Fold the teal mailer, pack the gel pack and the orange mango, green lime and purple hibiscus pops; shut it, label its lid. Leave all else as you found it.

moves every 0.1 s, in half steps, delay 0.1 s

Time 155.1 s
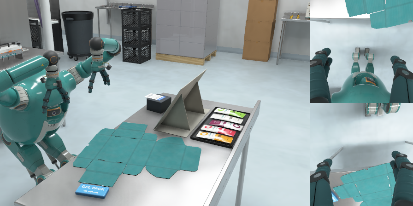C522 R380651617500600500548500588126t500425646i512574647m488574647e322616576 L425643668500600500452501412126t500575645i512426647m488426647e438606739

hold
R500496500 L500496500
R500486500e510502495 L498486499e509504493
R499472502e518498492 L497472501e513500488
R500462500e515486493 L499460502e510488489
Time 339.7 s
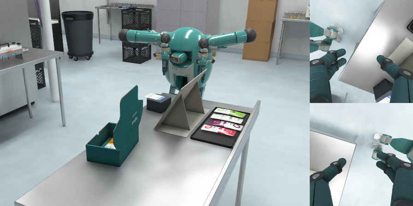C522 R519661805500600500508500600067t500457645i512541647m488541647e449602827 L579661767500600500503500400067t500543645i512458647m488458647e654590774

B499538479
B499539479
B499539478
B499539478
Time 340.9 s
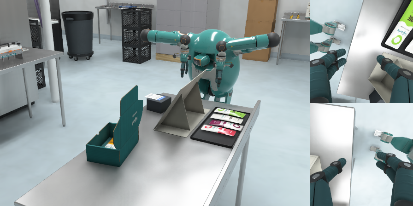C522 R553661792500600500529500596067t500457645i512541647m488541647e488602829 L605661743500600500483500401067t500543645i512458647m488458647e678590736

B499540478
B499539478
B499538479
B499537479
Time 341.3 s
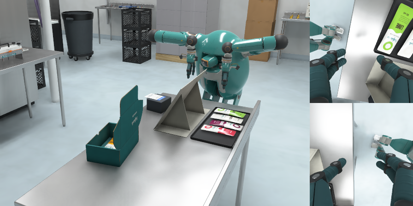C522 R563661787500600500534500594067t500457645i512541647m488541647e501602827 L611661735500600500477500403067t500543645i512458647m488458647e685590722

B499537480
B499536480
B499535481
B499534481
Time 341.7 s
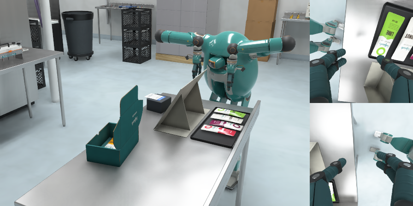C522 R572661782500600500540500592067t500457645i512541647m488541647e513602826 L617661727500600500471500404067t500543645i512458647m488458647e690590709

B499532482
B499531483
B500530484
B500529485
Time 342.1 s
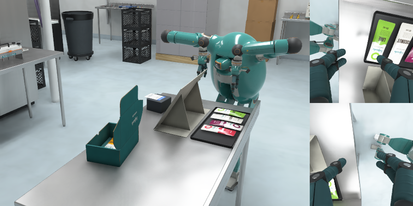C522 R582661776500600500546500589067t500457645i512541647m488541647e524602823 L623661718500600500465500406067t500543645i512458647m488458647e694590698

B499527485
B499525486
B499523487
B499522488
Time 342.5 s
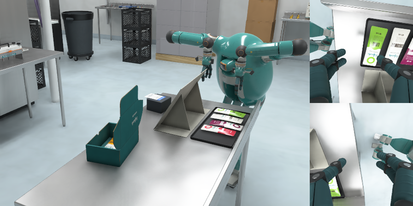C522 R588661771500600500550500587067t500457645i512541647m488541647e533602821 L627661711500600500461500408067t500543645i512458647m488458647e697590688

B499520489
B500518490
B500517491
B500515492
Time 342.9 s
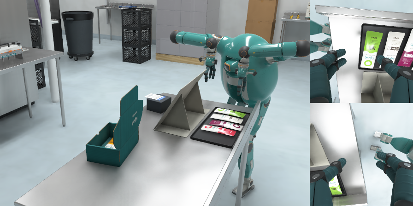C522 R593661767500600500553500585067t500457645i512541647m488541647e539602819 L630661706500600500458500409067t500543645i512458647m488458647e699590680

B499513493
B499510494
B500508495
B500506496
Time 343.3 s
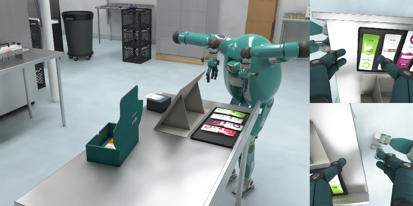C522 R596661764500600500554500584067t500457645i512541647m488541647e543602817 L631661702500600500456500410067t500543645i512458647m488458647e700590675

B500505498
B500503499
hold
hold
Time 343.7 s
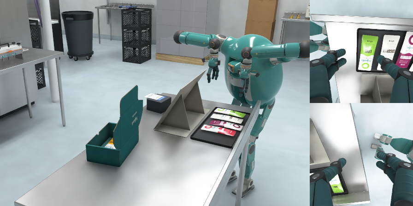C522 R597661763500600500555500583067t500457645i512541647m488541647e545602817 L632661701500600500455500411067t500543645i512458647m488458647e700590673

hold
hold
hold
R512502462 L477504468
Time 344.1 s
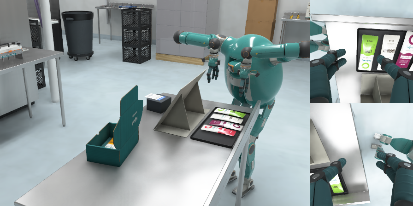C522 R597661763500600500555500583067t500457645i512541647m488541647e545602817 L632661701500600500455500411067t500543645i512458647m488458647e700590673

R524506423500498500500 L453508436
R530508407 L444510420
R530508407500498500500 L446510421
R528506410 L447508423e458508499
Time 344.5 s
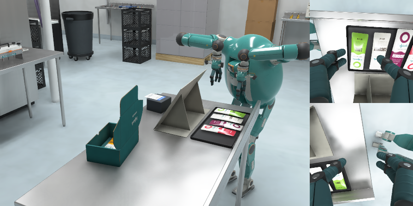C522 R601662750500600501554499584067t500457645i512541647m488541647e550603804 L624663690500600500455500411067t500543645i512458647m488458647e695593672

R528508410497498501500 L446510425
R528508410e552502434 L448514428499498502500
R528512412498498499500e555504437 L453526432
R526518416498498499500e555510441 L457536437
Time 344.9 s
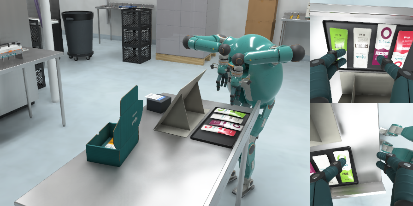C522 R607664730500600501553499585067t500457645i512541647m488541647e560605788 L612665674500600501455501410067t500543645i512458647m488458647e686596672

R526526422 L459544443
R524534428497498501500 L462550448
R521544431 L464550453
R520550435498498499500 L479532471
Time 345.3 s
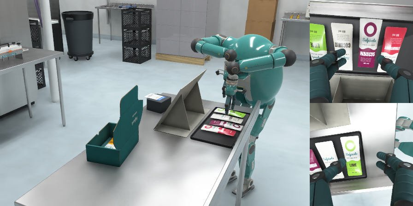C522 R613669713500600500552500586067t500457645i512541647m488541647e573608776 L603674661500600501456501410067t500543645i512458647m488458647e676602673

R519546441 L493510489
R513528464
R504510489
R498502499
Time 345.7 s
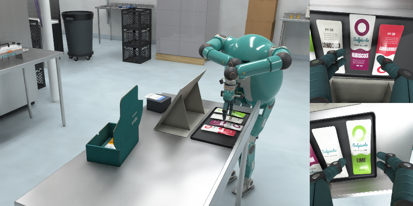C522 R616678701500600500551500586067t500457645i512541647m488541647e584615768 L600678657500600500456500410067t500543645i512458647m488458647e672606673

hold
R501504498 L500506500
R502528494 L503530503
R500552494 L506554506500502500500
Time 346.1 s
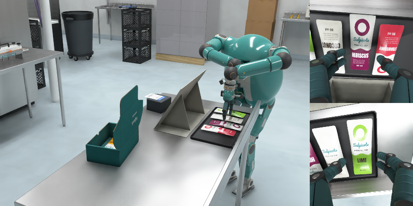C522 R616679701500600500551500586067t500457645i512541647m488541647e584615768 L600678657500600500456500410067t500543645i512458647m488458647e672606673

R499554496 L505556504e496520499
R499540496 L501542503500502500500
R498528495 L501534503
R498520495 L502530501
